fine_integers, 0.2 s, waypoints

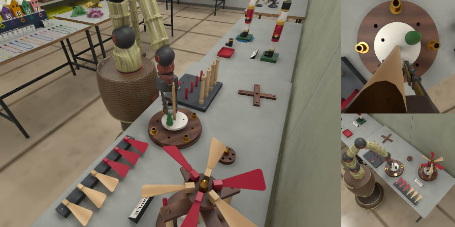R 425 -188 79, 8 -4 -100, -55 -83 -1, 30. Base. Camera 814 -846 726, -38 65 -66, 87 48 -3
42487,-18785,7880,29876,-9018,1369,2966,0,0,0

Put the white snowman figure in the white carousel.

42337,-18726,6666,29951,-9042,1133,7,5,-5,2
